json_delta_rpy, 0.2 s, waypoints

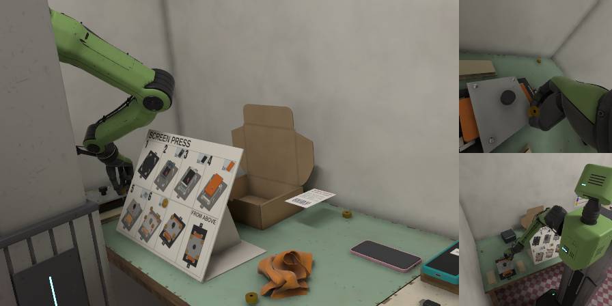R 255 -464 53, -1 1 -100, 40 -92 -1, 19, tips 12 31 124, 24 65 125, 6 64 125, -10 41 63. Base. Camera -1016 350 528, 67 -70 -26, -74 -66 -10

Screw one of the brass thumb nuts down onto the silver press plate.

{"arm": {"position": {"x": 0.7, "y": 0.9, "z": -0.1}, "rotation": {"roll": -0.8, "pitch": -0.5, "yaw": -27.0}, "grip": 0.03, "thumb": {"thumb_x": 1.0, "thumb_y": 7.0, "thumb_z": -2.0}, "index": {"index_x": -0.6, "index_y": -2.2, "index_z": -0.7}, "middle": {"middle_x": 0.0, "middle_y": -1.4, "middle_z": -0.6}, "ring": {"ring_x": 0.0, "ring_y": 0.0, "ring_z": -1.7}}}
